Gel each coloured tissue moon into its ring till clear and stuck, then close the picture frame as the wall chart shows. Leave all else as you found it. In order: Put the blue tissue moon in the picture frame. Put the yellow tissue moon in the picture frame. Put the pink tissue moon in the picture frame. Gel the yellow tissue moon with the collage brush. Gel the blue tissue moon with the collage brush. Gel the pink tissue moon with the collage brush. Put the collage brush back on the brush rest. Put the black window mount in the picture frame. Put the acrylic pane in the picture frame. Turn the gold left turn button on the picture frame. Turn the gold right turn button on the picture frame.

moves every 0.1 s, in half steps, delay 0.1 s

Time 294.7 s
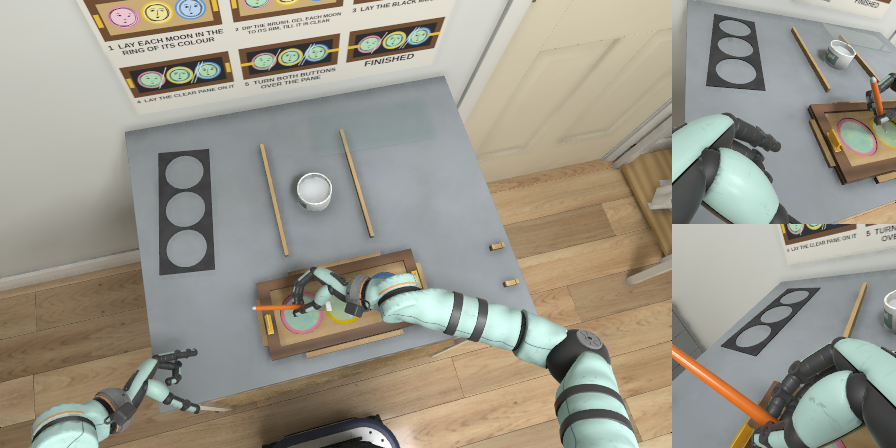C568 R491722298424551459462516591002t511519606i517533595m505534592e603690268 L451713264584554495519461410061t513511603i513411604m505463563e391669177

hold
hold
hold
hold
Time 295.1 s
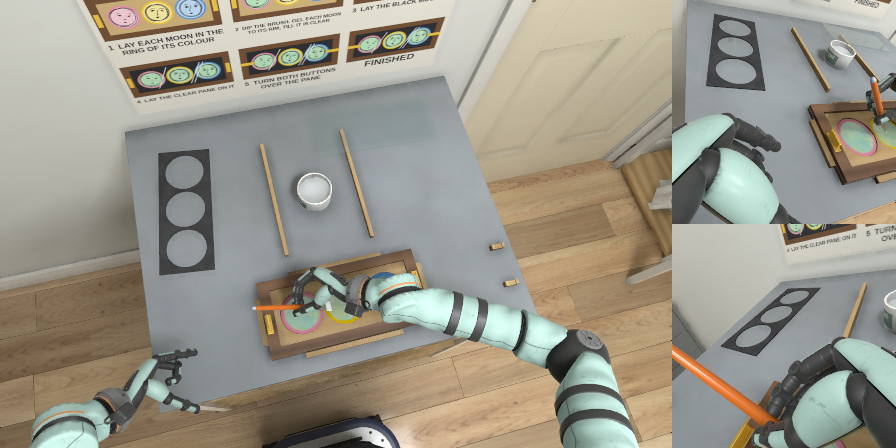C568 R491722298424551459462516591002t511519606i517533595m505534592e603690268 L451713264584554495519461410061t513511603i513411604m505463563e391669177

hold
hold
hold
hold
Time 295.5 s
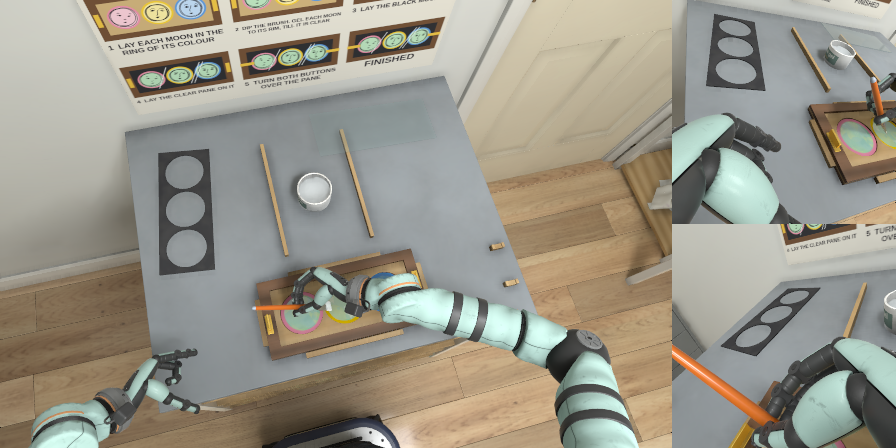C568 R491722298424551459462516591002t511519606i517533595m505534592e603690268 L451713264584554495519461410061t513511603i513411604m505463563e391669177

hold
hold
hold
hold
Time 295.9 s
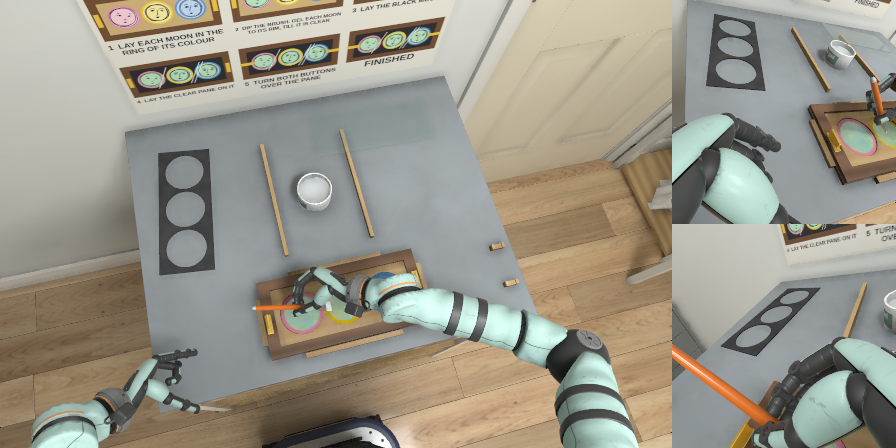C568 R491722298424551459462516591002t511519606i517533595m505534592e603690268 L451713264584554495519461410061t513511603i513411604m505463563e391669177

hold
hold
hold
hold
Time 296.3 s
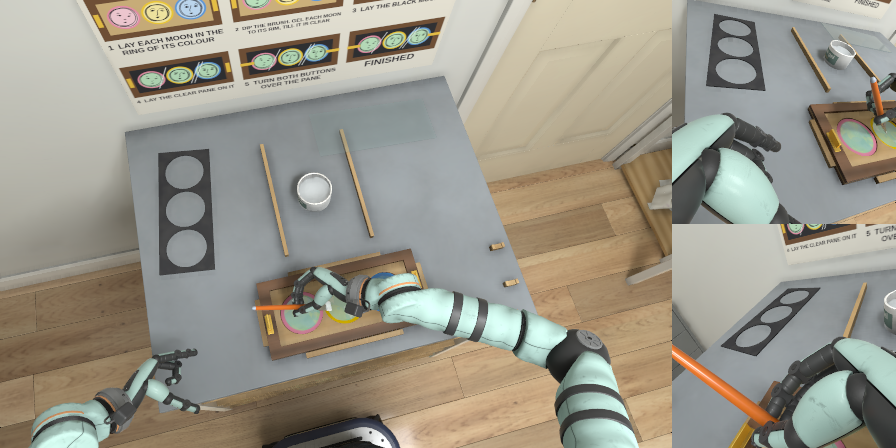C568 R491722298424551459462516591002t511519606i517533595m505534592e603690268 L451713264584554495519461410061t513511603i513411604m505463563e391669177

hold
hold
hold
hold
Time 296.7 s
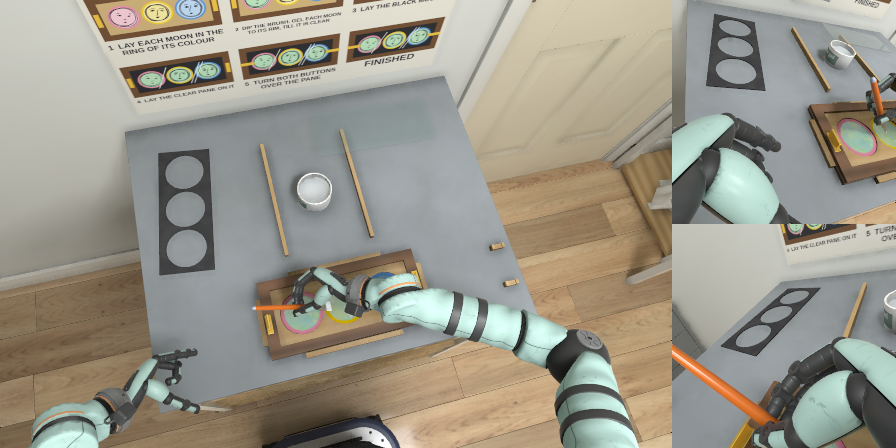C568 R491722298424551459462516591002t511519606i517533595m505534592e603690268 L451713264584554495519461410061t513511603i513411604m505463563e391669177

hold
hold
hold
hold
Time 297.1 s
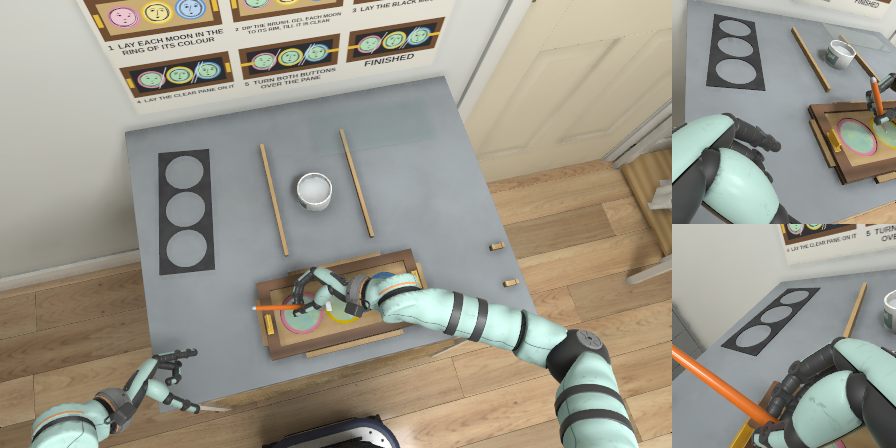C568 R491722298424551459462516591002t511519606i517533595m505534592e603690268 L451713264584554495519461410061t513511603i513411604m505463563e391669177

hold
hold
hold
hold
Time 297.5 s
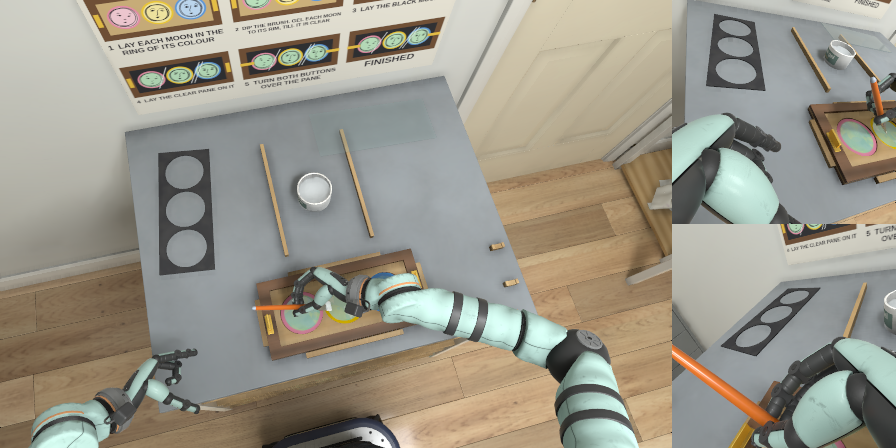C568 R491722298424551459462516591002t511519606i517533595m505534592e603690268 L451713264584554495519461410061t513511603i513411604m505463563e391669177

hold
hold
hold
hold
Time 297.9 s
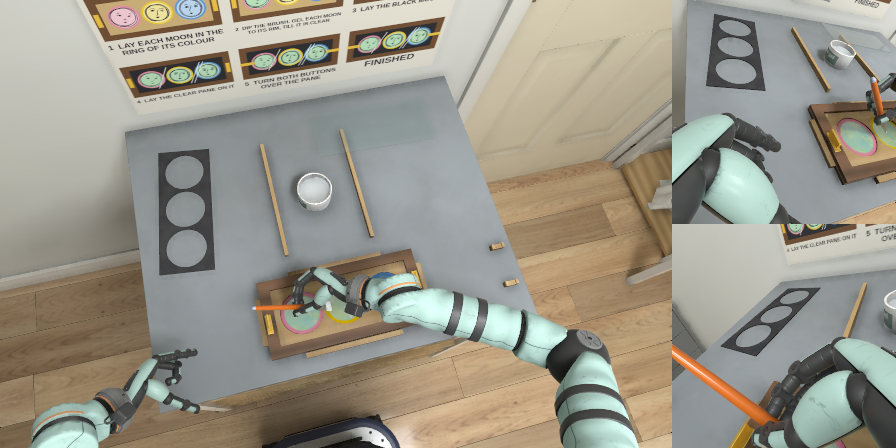C568 R491722298424551459462516591002t511519606i517533595m505534592e603690268 L451713264584554495519461410061t513511603i513411604m505463563e391669177

hold
hold
hold
hold
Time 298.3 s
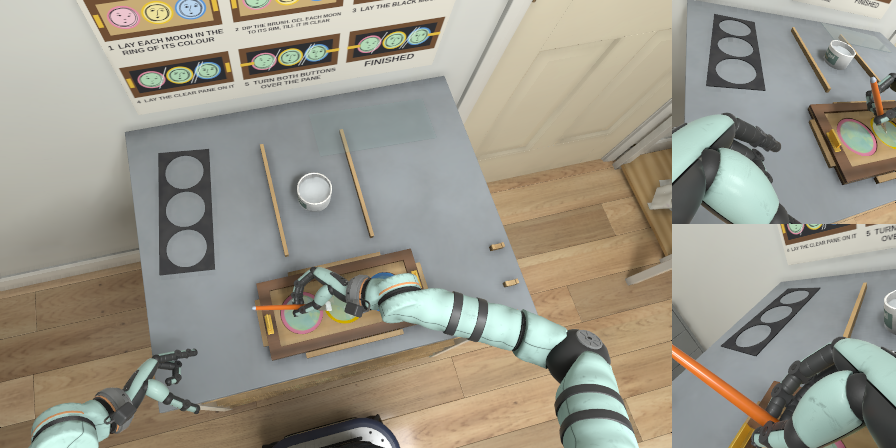C568 R491722298424551459462516591002t511519606i517533595m505534592e603690268 L451713264584554495519461410061t513511603i513411604m505463563e391669177

hold
R520498504e513484505
R540500509e530474505
R553502512e538470504
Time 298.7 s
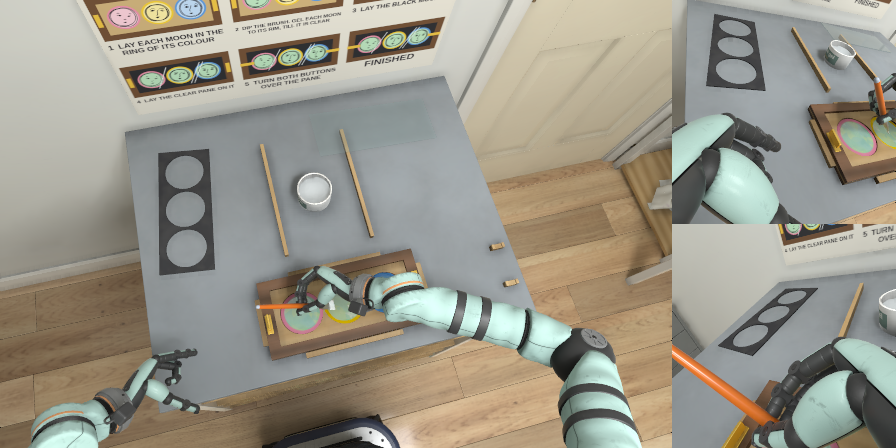C568 R494722299424551460462516591002t511519606i517533595m505534592e604689268 L451713264584554495519461410061t513511603i513411604m505463563e392669177

R555506513
R538510510
R520516504
R507510501
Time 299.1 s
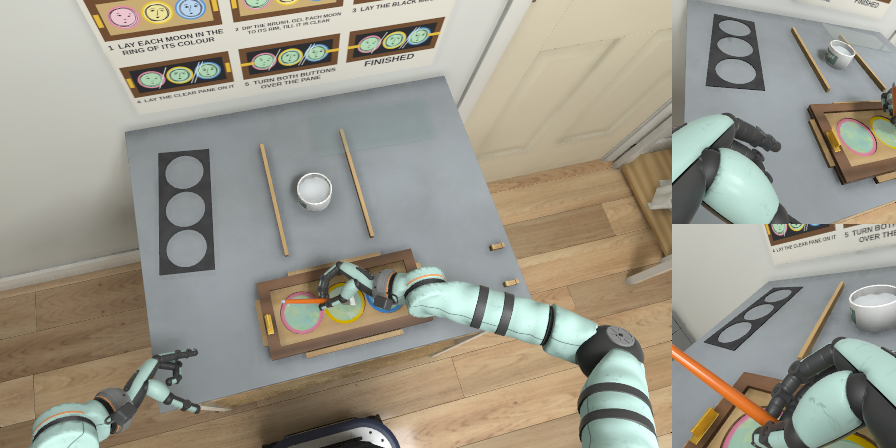C568 R504726302424551460462516591002t511519606i517533595m505534592e612684268 L451713264584554495519461410061t513511603i513411604m505463563e392669177

hold
hold
hold
hold
